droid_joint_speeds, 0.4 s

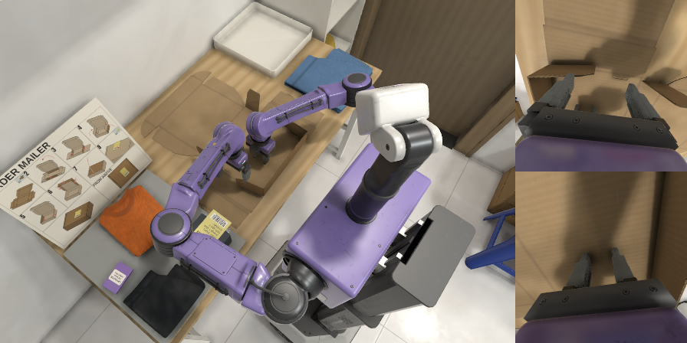R joints 67 44 97 109 -75 -105 4, 450 -136 778, 0 0 -100, -100 -7 0, 39. L joints 93 16 77 92 -58 -94 17, 466 -12 835, -1 0 -100, 100 7 -1, 94. Torso joints 684. Base. Camera 50 340 1867, 30 -34 -89, -77 -64 -1

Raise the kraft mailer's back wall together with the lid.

[0.30, 0.27, 0.02, 0.61, 0.46, -0.27, 0.47, 0.58, 0.00, 0.00, 0.00, 0.00, 0.00, 0.00, 0.00, 0.00, 0.000, 0.000, 0.000, 0.000]
